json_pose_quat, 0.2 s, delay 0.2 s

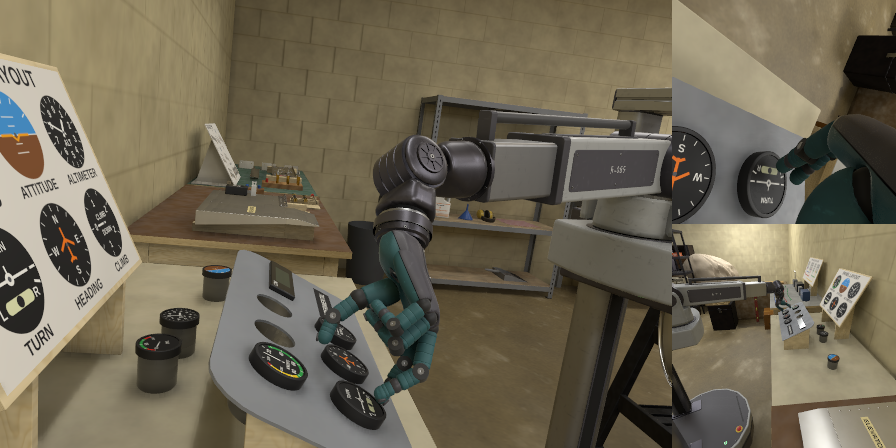R 736 161 140, 75 3 -66, -41 80 -43, 68, tips 15 6 122, 24 89 123, 7 88 123, -8 31 77, -18 31 68. Base. Camera 1009 572 368, -48 -86 -18, -88 47 11
{"arm": {"position": [0.736, 0.161, 0.140], "rotation": [0.397, -0.292, 0.863, -0.115], "gripper": 0.068, "thumb": [0.015, 0.006, 0.122], "index": [0.024, 0.089, 0.123], "middle": [0.007, 0.088, 0.123], "ring": [-0.008, 0.031, 0.077], "little": [-0.018, 0.031, 0.068]}, "base": [0.000, 0.000, 0.000]}

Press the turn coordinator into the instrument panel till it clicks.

{"arm": {"position": [0.743, 0.155, 0.131], "rotation": [0.398, -0.292, 0.862, -0.119], "gripper": 0.067, "middle": [0.006, 0.088, 0.123], "ring": [-0.009, 0.031, 0.077], "little": [-0.018, 0.032, 0.070]}}
